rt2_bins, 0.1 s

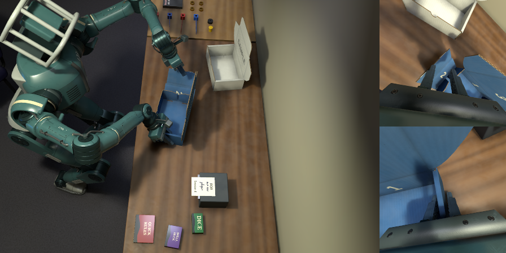R 544 -107 29, 56 -1 -83, -2 -100 0, 22. L 529 183 146, 40 12 -91, 52 -84 13, 35. Base. Camera 679 -853 1374, -4 52 -85, 98 18 6

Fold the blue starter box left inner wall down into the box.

0 128 128 128 128 128 128 204 131 136 126 137 119 104 174 128 128 128
